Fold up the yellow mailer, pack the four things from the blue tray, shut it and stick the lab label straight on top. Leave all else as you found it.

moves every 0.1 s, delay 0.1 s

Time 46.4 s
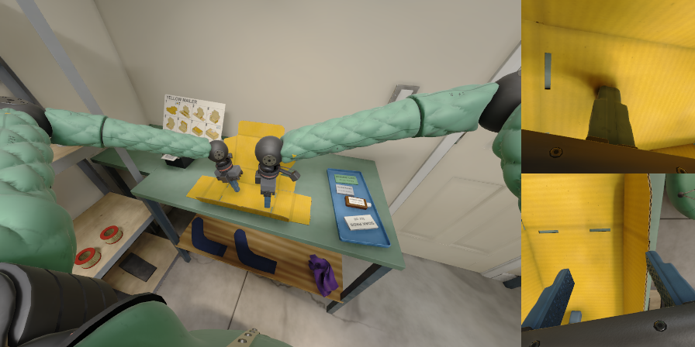C541 R507622355500600507497507400076e622525327 L473647386530595491590469471000e350543346 E517541

R530500500500464500500e525505485
R529500500500464500500e525502484
R529500500500464500500
R530500500500464499500
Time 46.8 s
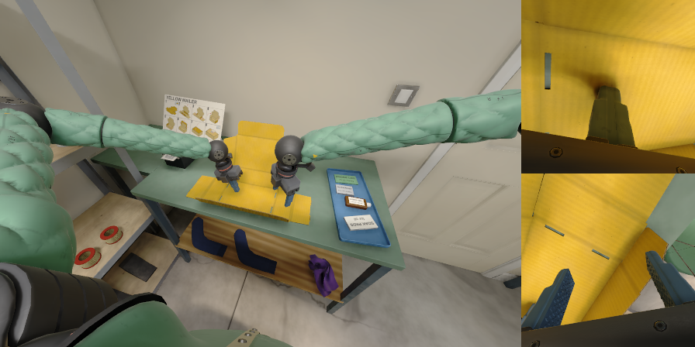C541 R520623356497600506550507414076e634525319 L472647386530595491590469470000e349543346 E517541

R530501500500465499500
R531503500500464500500
R531509501500466500500e521510484
R529526503500476500500e515518490
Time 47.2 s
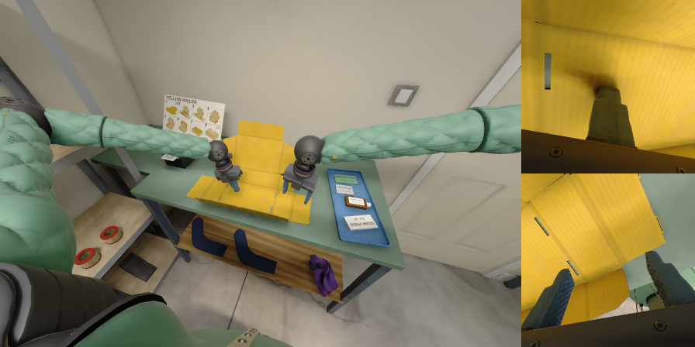C541 R533624356494600504587507452076e646528311 L472647386530595491590469470000e349543346 E517541

R524540504500485500500e511526495
R514531502e505520499
R505509500500499499500
hold
